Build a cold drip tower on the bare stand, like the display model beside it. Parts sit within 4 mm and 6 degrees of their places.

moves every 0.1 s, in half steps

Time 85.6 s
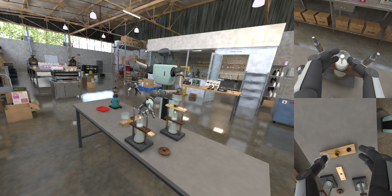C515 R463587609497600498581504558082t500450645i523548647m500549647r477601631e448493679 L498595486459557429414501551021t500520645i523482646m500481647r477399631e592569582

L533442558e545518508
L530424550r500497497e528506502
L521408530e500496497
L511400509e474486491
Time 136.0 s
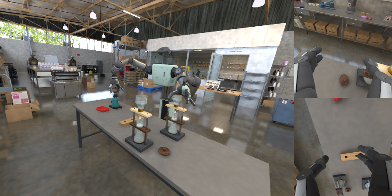C515 R415577587500600500574500567076t500453645i523546646m500546647r477601631e440487658 L559555448456550425414499550108t500564645i523438647m500438647r477397629e614570555

B517556500
B516553501
B514546500
B512537500
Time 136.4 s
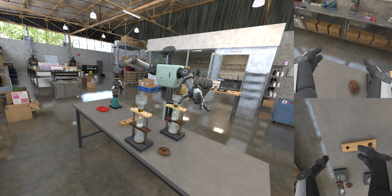C515 R428577567500600500574500567076t500453645i523546646m500546647r477601631e453487638 L572556428456550426414498550108t500564645i523438647m500438647r477397629e627570534

B508526500
B505515500
hold
hold
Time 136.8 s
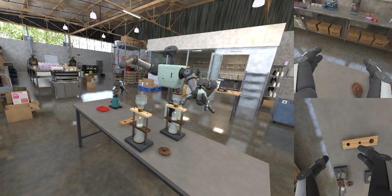C515 R430577562500600500574500567076t500453645i523546646m500546647r477601631e457487632 L574555423456550426414499550108t500564645i523438647m500438647r477397629e631570527

hold
hold
hold
hold
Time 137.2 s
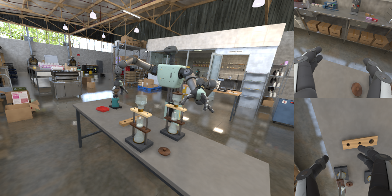C515 R430577562500600500574500567076t500453645i523546646m500546647r477601631e457487631 L574555423456550425414498550108t500564645i523438647m500438647r477397629e631570528

hold
hold
hold
R501498504 L492512503t500497500i500502500m500503500
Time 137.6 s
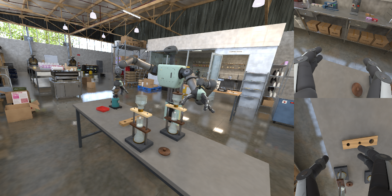C515 R430577562500600500574500567076t500453645i523546646m500546647r477601631e457487631 L574555423456550425414499550108t500564645i523438647m500438647r477397629e631570527

L483532497t500494500i500506500m500506500
L469556495500502500500t500490500i500509500m500509500
L460572491499504498500t500489500i500511500m500511500
L454588493497504500500i500511500m500512500
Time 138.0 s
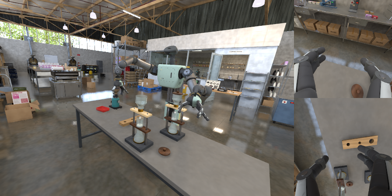C515 R430577562500600500574500567076t500453645i523546646m500546647r477601631e457487631 L567569421454550427415499552089t500555645i523448647m500448647r477397629e630575531

L454592498497504500500t500494500i500511500m500512500e500526524
L459596507497508500500t500495500i500512500m500512500e502522523
L463598514497512500500t500494500i500512500m500512500e500522524
L469602526497514500500t500492500i500512500m500511500e502524528
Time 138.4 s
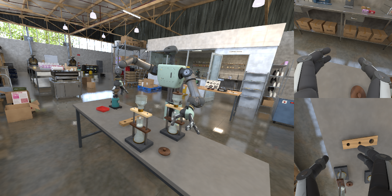C515 R430577562500600500574500567076t500453645i523546646m500546647r477601631e457487631 L558588422450550429418500557072t500550645i523460647m500461647r477397629e631580537

L476600536498516497500t500491500i500505500m500505500e508524529
L486596546498520497500t500490500i500505500m500504500
L493592556496522498500t500491500
L500588563496524498500t500498500i500501500m500501500
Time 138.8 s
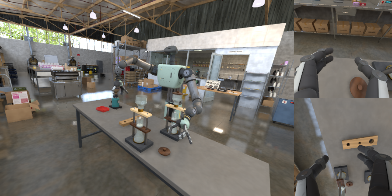C515 R430577562500600500574500567076t500453645i523546646m500546647r477601631e457487631 L554613433440550437428503570055t500539645i523467647m500467647r477397629e634586545

L506582569496526498500t500494499i500507499m500507499r500502502
L512580572498528497500t500499500i500501500m500501500r500500501
L514578576498528497500t500495500
L514578576498528497500t500494500i500502500m500502500r500501500
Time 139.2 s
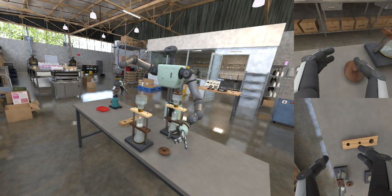C515 R430577562500600500574500567076t500453645i523546646m500546647r477601631e457487631 L556631449430550449444506583049t500536645i523469647m500469646r477398630e641589552

L513578574495528496500t500488498i500508498m500508498r500503503
L505572560496524498500t500498500i500499500m500499500r500499499
L496564544499518498500r500496496
L486548522499510498500r500497497
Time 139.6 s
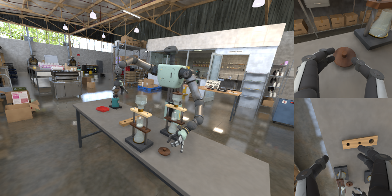C515 R430577562500600500574500567076t500453645i523546646m500546647r477601631e457487631 L557646461423550460459508591044t500532645i523470646m500470646r477399630e644589556

L481532504499504498500
L486514498
hold
hold
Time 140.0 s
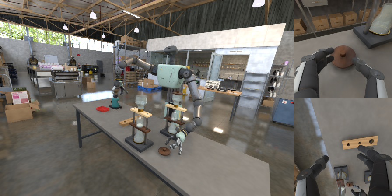C515 R430577562500600500574500567076t500453645i523546646m500546647r477601631e457487631 L554650460423550461459509591046t500533645i523469647m500469646r477398629e641590554

hold
hold
hold
L500498500
L502500499
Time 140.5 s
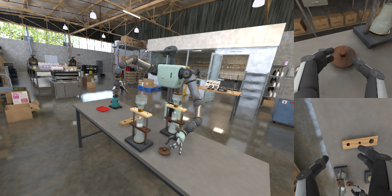C515 R430577562500600500574500567076t500453645i523546646m500546647r477601631e457487631 L554650460423550461459509591047t500533645i523469647m500469646r477398629e641590554

hold
hold
L500496503
hold
L494500499t500497500i500504500m500503500
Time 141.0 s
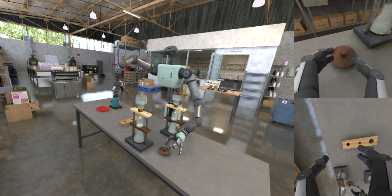C515 R430577562500600500574500567076t500453645i523546646m500546647r477601631e457487631 L554650460423550461459509591047t500533645i523469647m500469646r477398629e641590554

L485506496t500495500i500505500m500505500
L475512493503502500500i500505500
L470516489t500499500i500501500m500501500
L472514488t500493498i500506499m500505499r500502502
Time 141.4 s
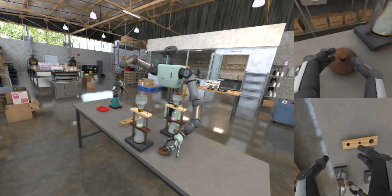C515 R430577562500600500574500567076t500453645i523546646m500546647r477601631e457487631 L549653457422550462460507591039t500529645i523473647m500473646r477398629e635589550

L477512492t500499500i500501500m500501500r500499500
L487508495t500496500i500504500m500504500
L493502500t500494501i500506501m500506501
Lt500491500i500510500m500509500
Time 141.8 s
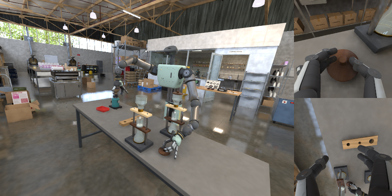C515 R430577562500600500574500567076t500453645i523546646m500546647r477601631e457487631 L546655456422550462460508591029t500524645i523478647m500478647r477398630e631588547

Lt500489500i500512500m500511500
L501498502t500494499i500505499m500505499r500500499
Lt500486495i500511496m500511496r500502502
Lt500478489i500515492m500518492r500505504
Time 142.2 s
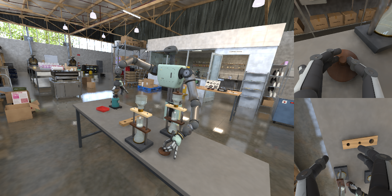C515 R430577562500600500574500567076t500453645i523546646m500546647r477601631e457487631 L546655456422550462460508591016t500517644i523490645m500483646r477401633e631588547

Lt500478489i500515493m500519492r500506505
Lt500479490i500511495m500522491r500507505
Lt500482492i500505499m500525490r500506505
Lr500505504
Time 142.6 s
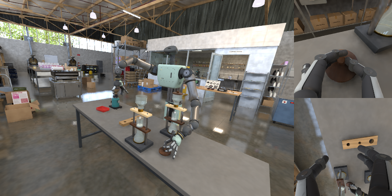C515 R430577562500600500574500567076t500453645i523546646m500546647r477601631e457487631 L546655456422550462460508591014t500512643i523502639m500480647r477408638e631588547

L501488502m500527489r500506504
L501472502i500501500r500503502
L501446504500502500500
L503422508500504500500t500484493e536490499
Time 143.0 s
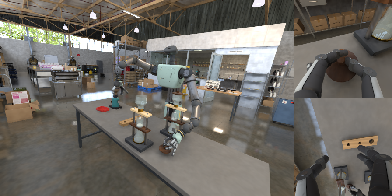C515 R430577562500600500574500567076t500453645i523546646m500546647r477601631e457487631 L546647456422551463461508592014t500512643i523503639m500480647r477414642e633588548

L509400509498506501500
L509392513500510500500t500486494i500499501
L509388513500512500500i500498501m500526490
L508386511500512500500t500487494
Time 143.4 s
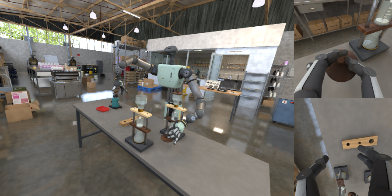C515 R430577562500600500574500567076t500453645i523546646m500546647r477601631e457487631 L549624458420551468467508594015t500513643i523502640m500480647r477414642e643585547

L509386513501512502500i500498501m500525490
L509386513501512502500t500488495i500498501m500524490
L509388513500512500500
L509388513500512500500
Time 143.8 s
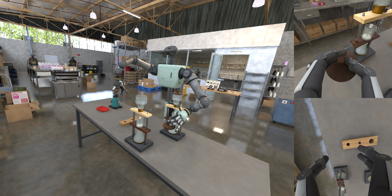C515 R430577562500600500574500567076t500453645i523546646m500546647r477601631e457487631 L550603460418551473474508596015t500513644i523501641m500480647r477414642e649578542

L509388513498512501500t500489496m500523491
L509388513498512501500i500499501
L508388514501512502500e508446455
L503386515500512500500t500489495m500521491e520426452
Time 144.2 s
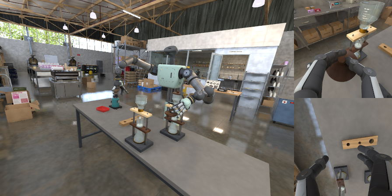C515 R430577562500600500574500567076t500453645i523546646m500546647r477601631e457487631 L553576462416550481483508598015t500514644i523500642m500481647r477414642e652568534

L491390518500512500500i500498501m500521492e523414452
L474392523500512500500t500490496m500520492e511416453
L454406525500510500500e485432454
L432420528501510502500t500491496e462448456
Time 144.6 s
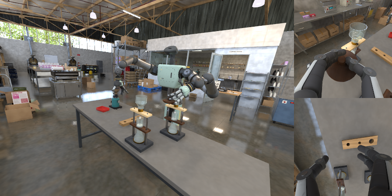C515 R430577562500600500574500567076t500453645i523546646m500546647r477601631e457487631 L545555466415551488490508599015t500514644i523498642m500481647r477414642e654551524

L415436528501508502500e441464458
L403454529500506500500e423484463
L397470530500506500500
L394480530t500488495i500501499m500520492
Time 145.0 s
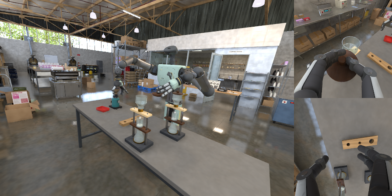C515 R430577562500600500574500567076t500453645i523546646m500546647r477601631e457487631 L527546471414551492495508600015t500515644i523498642m500482647r477414642e639546516

L395486527500502503500
L396488529500504503500
L406492526
L422500521
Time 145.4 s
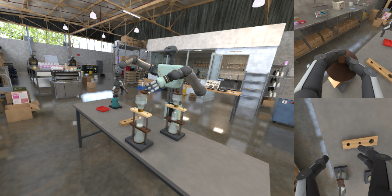C515 R430577562500600500574500567076t500453645i523546646m500546647r477601631e457487631 L502544477414550494498508600015t500515644i523499642m500482647r477414642e621546513

L445512516500500500500
L475524510
L493522505t500487495m500521491
hold
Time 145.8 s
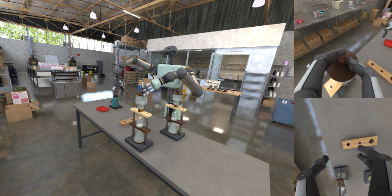C515 R430577562500600500574500567076t500453645i523546646m500546647r477601631e457487631 L496549478414550494498508600015t500515644i523499642m500482647r477414642e615548513

hold
hold
hold
hold
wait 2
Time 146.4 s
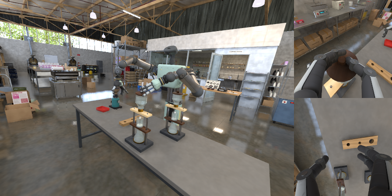C515 R430577562500600500574500567076t500453645i523546646m500546647r477601631e457487631 L496549478414550494498508600015t500515644i523499642m500482647r477414642e615548513

L502498506
hold
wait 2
L501500502
L501504504497500500500
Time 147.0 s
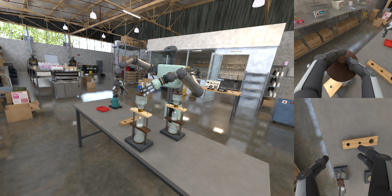C515 R430577562500600500574500567076t500453645i523546646m500546647r477601631e457487631 L496549478414550494498508600015t500515644i523499642m500482647r477414642e615548513

L500506507
L500508507499500498500
L501510504499500498500
L501510504
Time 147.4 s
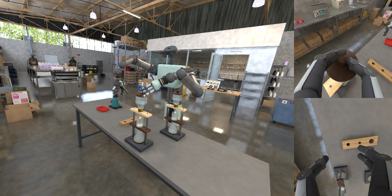C515 R430577562500600500574500567076t500453645i523546646m500546647r477601631e457487631 L496551479414551494498509600015t500515644i523499642m500482647r477414642e616549514

L502510503
L502508503
L502504503
hold
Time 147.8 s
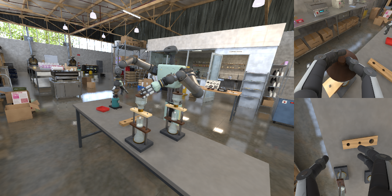C515 R430577562500600500574500567076t500453645i523546646m500546647r477601631e457487631 L496553479414551493498509600015t500515644i523499642m500482647r477414642e616551514

hold
L500498503t500489496m500519492
Lt500495498m500509497r500499499
Lt500501500m500500501r500499500
Li500499500m500499500
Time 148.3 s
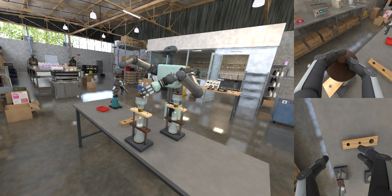C515 R430577562500600500574500567076t500453645i523546646m500546647r477601631e457487631 L496553479414551494498509600017t500515645i523499642m500481647r477415643e616551514

Lt500501500r500499499
Lt500501500i500498500m500500499
Lt500502500i500496501m500499500
L502496503t500506500i500491502m500495499r500496497
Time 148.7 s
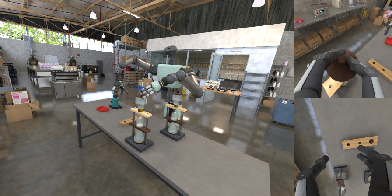C515 R430577562500600500574500567076t500453645i523546646m500546647r477601631e457487631 L496553479414551494498509600021t500517645i523496642m500479647r477414642e616551514

L505494504t500510500i500483504m500492499r500490493
L509492503t500511500i500480504m500491499r500487491
L518488505i500483503m500495500r500488491
L529482507r500492494
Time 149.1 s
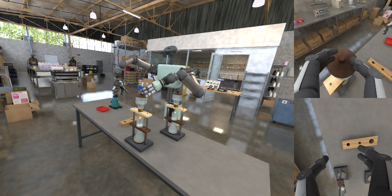C515 R430577562500600500574500567076t500453645i523546646m500546647r477601631e457487631 L499552479414551494498509600039t500528645i523477646m500471647r477401632e618550514

L543476509m500501500
L553472517t500502500i500496500m500501500r500497497
L555476533t500505500i500494500m500497500
L550482543500502500500t500508500i500491500m500493500
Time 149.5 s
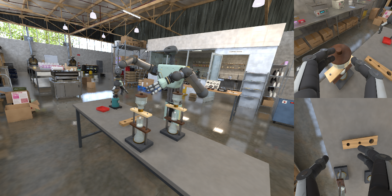C515 R430577562500600500574500567076t500453645i523546646m500546647r477601631e457487631 L510547484414551493498509600043t500531645i523471646m500470647r477398630e626550515

L546488548t500511500i500489500m500490500
L543490548t500512500i500488500m500488500
L535492539t500513500i500488500m500488500
L523494526t500511500i500490500m500490500
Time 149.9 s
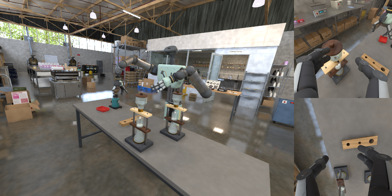C515 R430577562500600500574500567076t500453645i523546646m500546647r477601631e457487631 L518545492414551493498509600068t500543645i523457647m500457647r477398629e636551517

L510496515
hold
hold
hold
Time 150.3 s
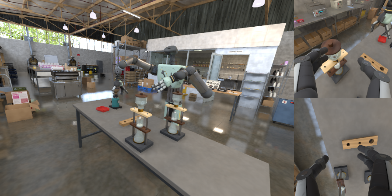C515 R430577562500600500574500567076t500453645i523546646m500546647r477601631e457487631 L519545493414551494498509600078t500549645i523453646m500453647r477398629e637551517

hold
hold
hold
hold
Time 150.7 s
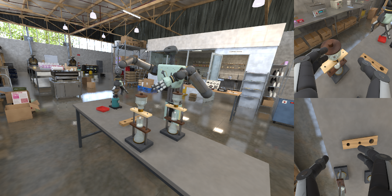C515 R430577562500600500574500567076t500453645i523546646m500546647r477601631e457487631 L519545493414551494498509600078t500549645i523453646m500453647r477398629e637551517

hold
hold
hold
hold
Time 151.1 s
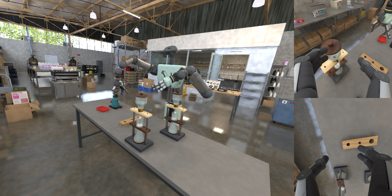C515 R430577562500600500574500567076t500453645i523546646m500546647r477601631e457487631 L519545493414551494498509600078t500549645i523453646m500453647r477398629e637551517

done
